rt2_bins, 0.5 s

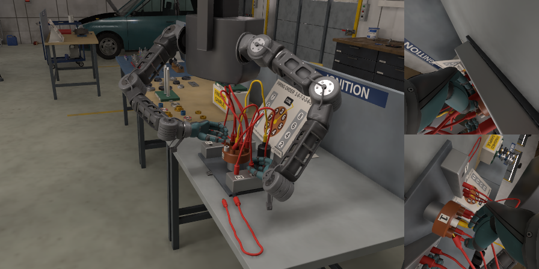R 234 216 956, -36 91 -19, -93 -37 3, 26, tips 15 26 124, 21 68 126, 4 67 125, -12 68 122. L 243 370 887, -12 -98 -13, 99 -12 6, 13, tips 16 -34 124, 20 -62 126, 4 -61 126, -13 -56 122. Base. Camera 1226 975 1500, -69 -61 -39, -66 75 2

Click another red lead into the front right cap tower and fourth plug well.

0 128 128 128 128 128 128 185 128 128 128 128 128 128 128 128 128 128 128 128 128 128 127 128 128 128 172 126 156 136 129 108 132 128 115 131 128 117 128 128 128 128
